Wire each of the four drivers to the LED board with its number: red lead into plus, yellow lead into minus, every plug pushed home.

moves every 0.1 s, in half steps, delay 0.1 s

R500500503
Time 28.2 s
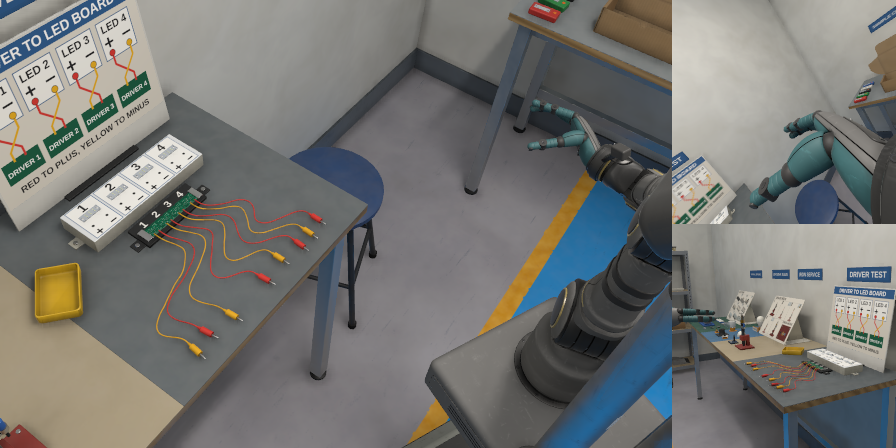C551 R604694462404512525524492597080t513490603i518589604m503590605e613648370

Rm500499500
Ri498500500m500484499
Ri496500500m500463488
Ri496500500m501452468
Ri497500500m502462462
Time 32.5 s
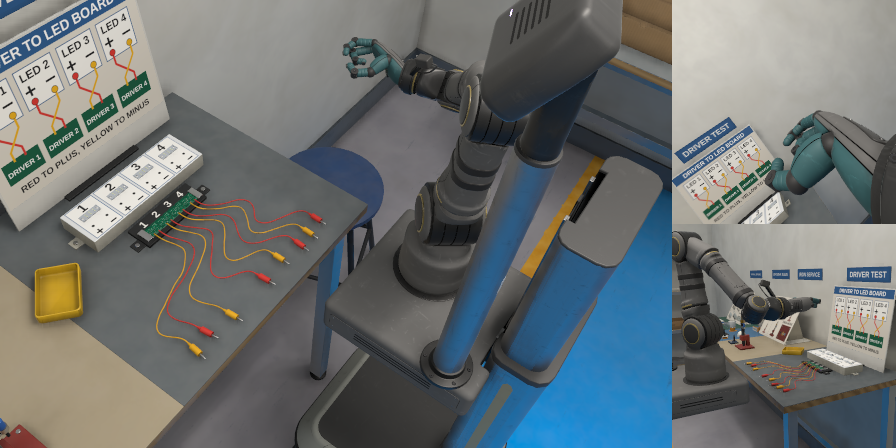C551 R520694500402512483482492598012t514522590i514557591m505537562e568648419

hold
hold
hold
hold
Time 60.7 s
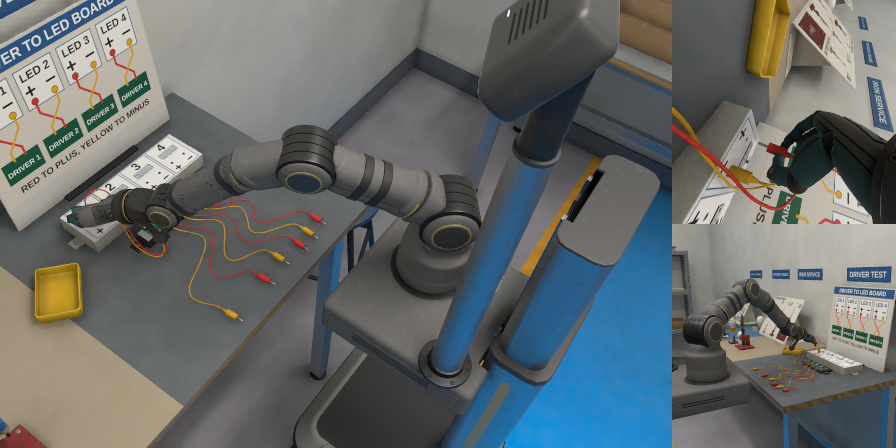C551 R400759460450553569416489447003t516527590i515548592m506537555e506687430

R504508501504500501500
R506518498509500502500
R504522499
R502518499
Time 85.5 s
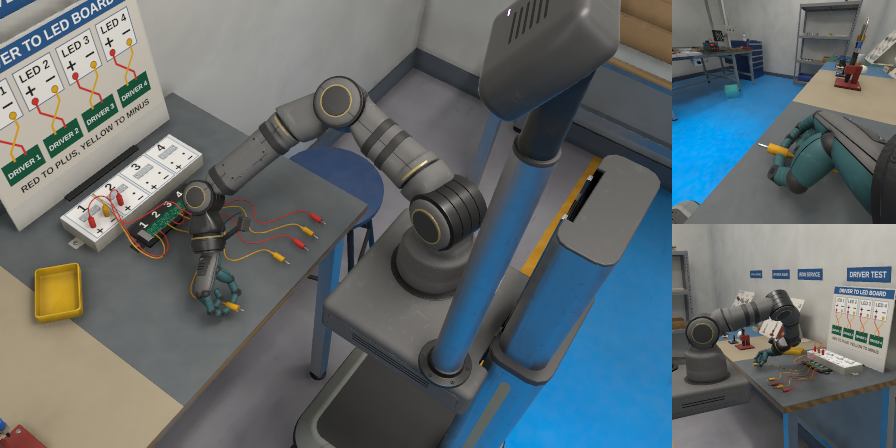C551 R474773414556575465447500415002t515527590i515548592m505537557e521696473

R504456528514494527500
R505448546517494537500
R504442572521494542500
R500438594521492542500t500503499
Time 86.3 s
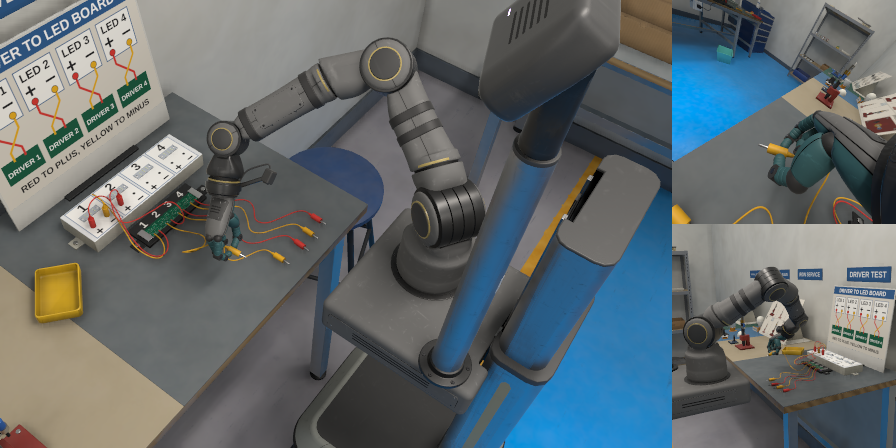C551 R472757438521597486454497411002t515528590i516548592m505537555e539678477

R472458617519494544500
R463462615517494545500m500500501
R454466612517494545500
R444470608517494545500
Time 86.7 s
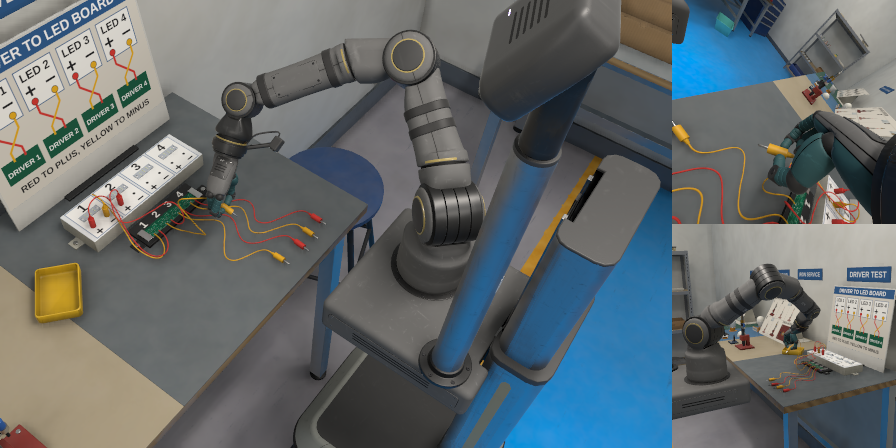C551 R466751458495600497458495409003t514527590i515548592m505537555e549676479

R432474601517494545500
R421480592515496545500
R408488577515496545500t501504499i501497498
R398496563515496545500i501496498
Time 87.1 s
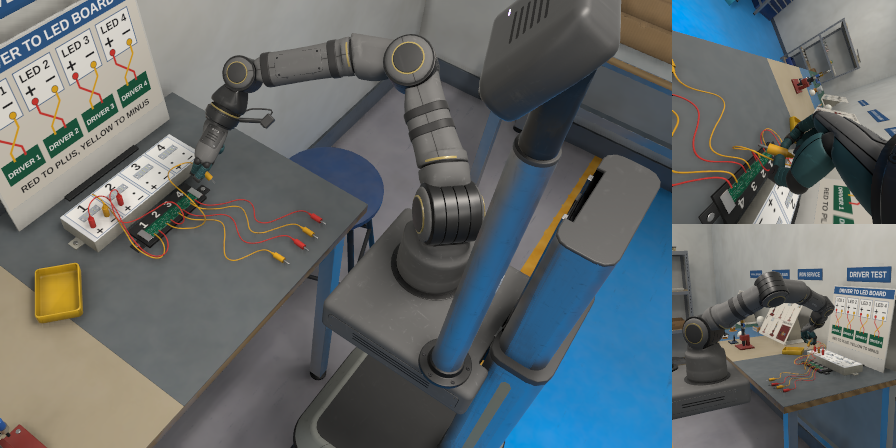C551 R451746477466594507464493407003t514527590i515548592m505537556e549684484

R388504543514496546500t501505498m500500499
R382514524514496546500i501495497m500500498
R380528504514498548500t501506498
R386540490514498548500i501494497m500500498
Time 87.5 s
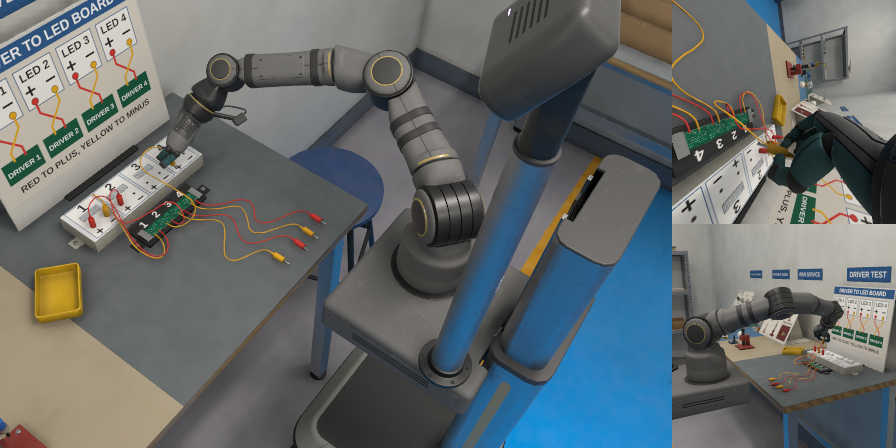C551 R431748483442580513468492406002t515528590i516548591m505538554e539696486

R405550482512498549500
R430554481512498547500
R458548485510498541500
R480538487508498533500
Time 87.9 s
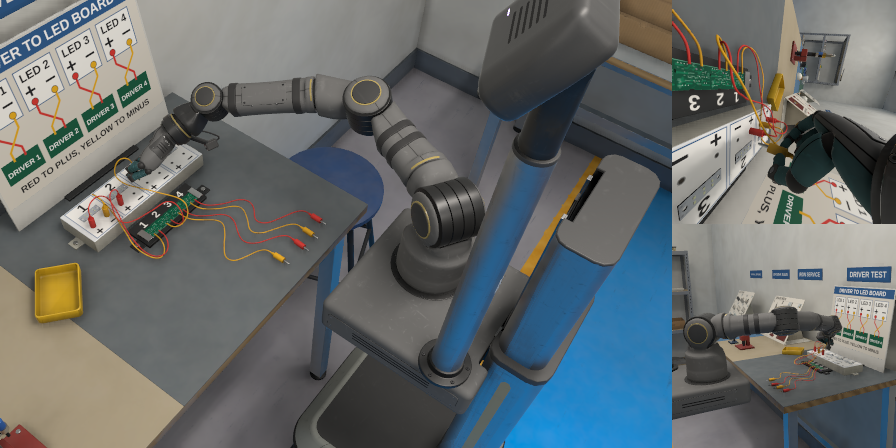C551 R417756481423561517472490404002t515528590i516548592m505538553e534711486

R494524493
R499512496501500510500t500503499i500497499
Rm500500501
Rm500500502
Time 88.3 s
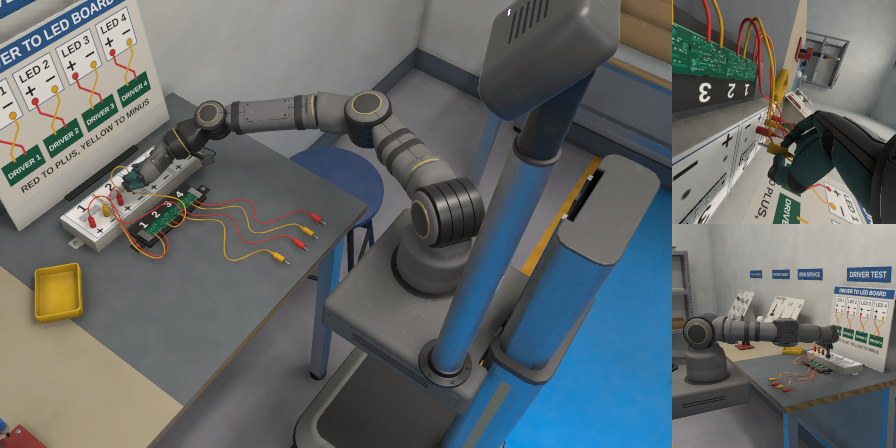C551 R416758480417554517473490404002t515528590i515548592m505538553e535717486

hold
Rm500500502
R500504500502500499500
R502514499504500501500
R502522501506500500500
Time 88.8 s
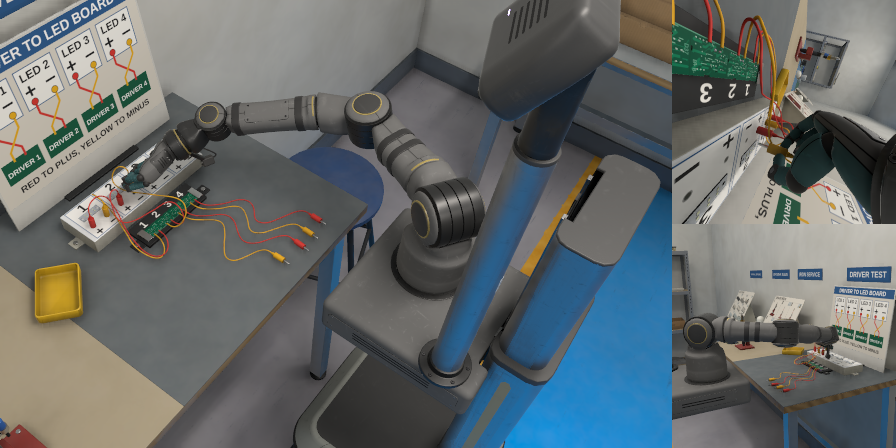C551 R416759480417553518473491404002t515528590i515548592m505537555e535717486

R502522501
R501518502
R500514500
R500510500
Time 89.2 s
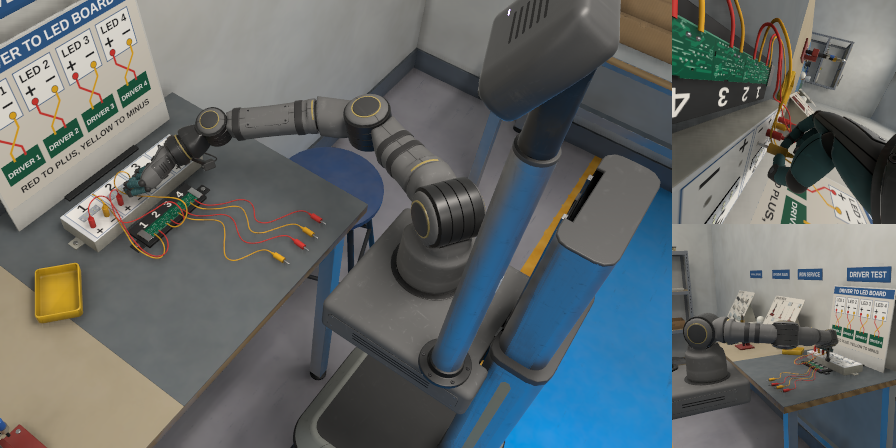C551 R416763480417553519473492404002t515528590i515548592m505537555e535719486

hold
hold
hold
R501502502t501507497i501493496m500500501
R501506502t502513494i503488493
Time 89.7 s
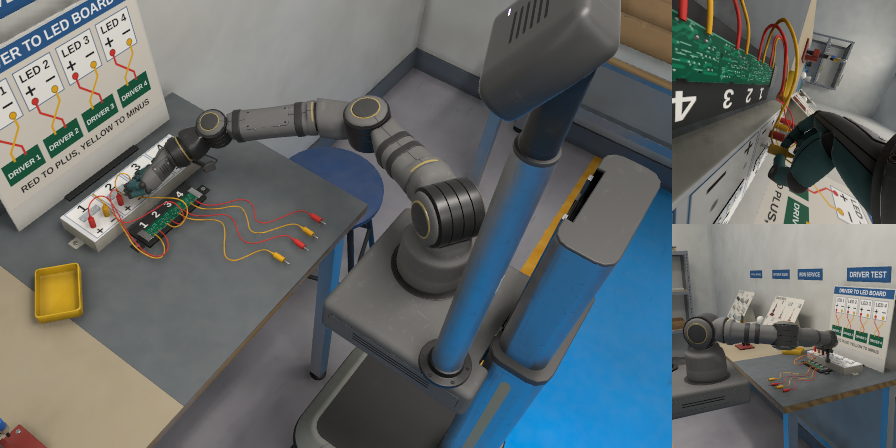C551 R416763480417553519473492404002t514528590i515548592m505537556e535719486

R501510504t503518489i504483488m500500499
R501514504t503520488i504481486m500500498
R501518504t504521487i505480485
R499520502m500500498
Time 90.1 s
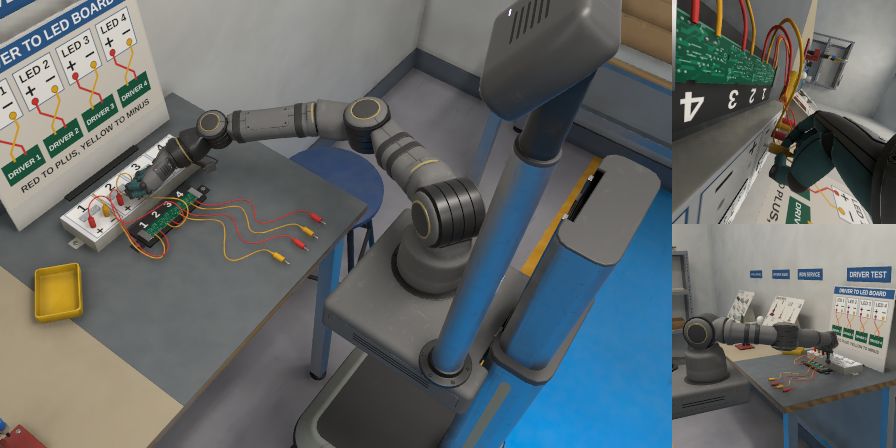C551 R416765480417553519473492404000t514529590i516547591m505537554e535720486

R499518504
R499520504t504520487
R501522504
R501522504
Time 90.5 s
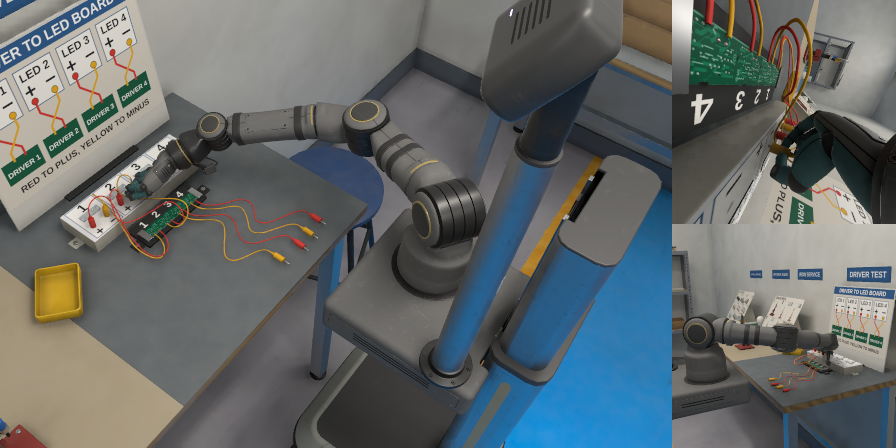C551 R416766481417553519473492404000t513530589i515548591m505537553e535722485

R499520504
R500520506
hold
hold
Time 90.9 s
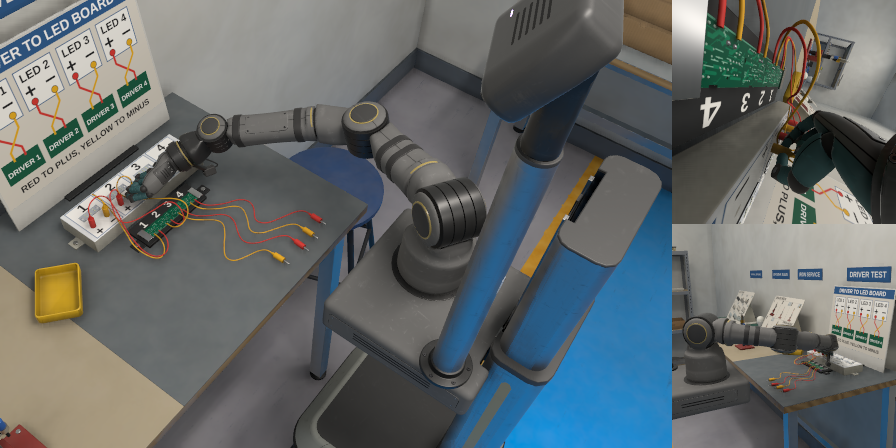C551 R416767481417553519473492404000t512531589i515548591m505537553e534722485

hold
R501508502t505517490i504481487m500501499
R501498498t505513493i504484490
R499494498t504509496i502488494
R499492498t504507497i502491495
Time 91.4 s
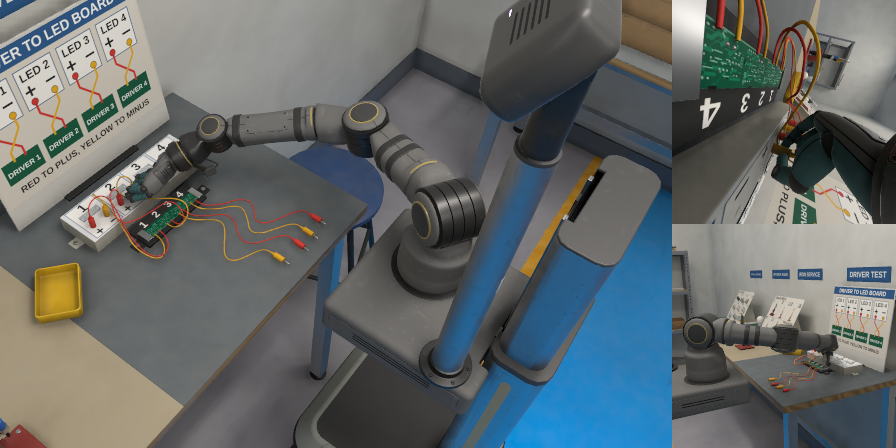C551 R416767480418553519473492404001t513530590i516548592m505538552e535722485

R500494500t502505498i501493497
Rt501504498i499494497
Rt500502499i499497498
Rt500501499m500499502
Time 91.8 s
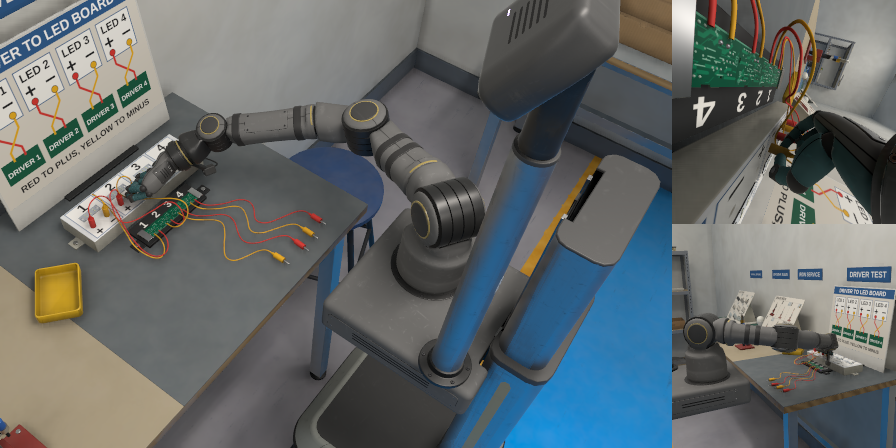C551 R416766480417553519473492404002t514528590i515548592m505538552e535721486

Rm500499503
Ri500497499m500499504
R501496502t500501500i500499500m500500501
Ri500500501m500500498
Rt500499500i500501500m500501498
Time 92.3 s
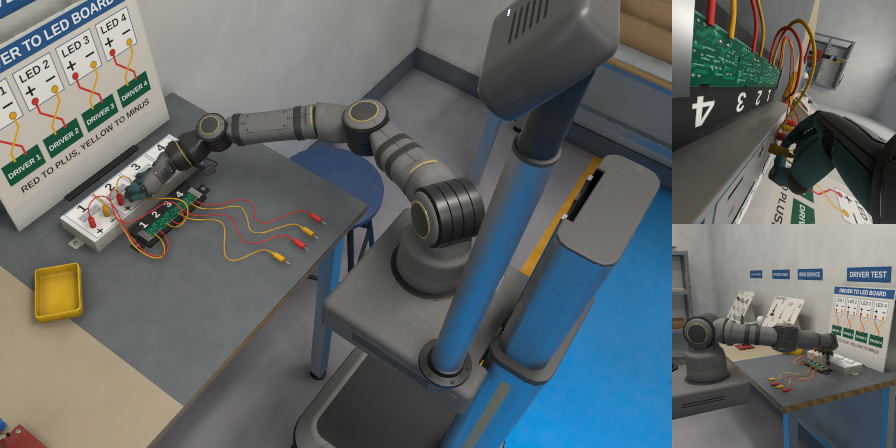C551 R416766480417553519473492404003t514527590i515549593m505537555e535721485

Rt500498500i500502499m500501498
Rt500497500i500502499
Rt500497500i500503499
Rt500497500i499506500m500499503
Ri499505500m500498506
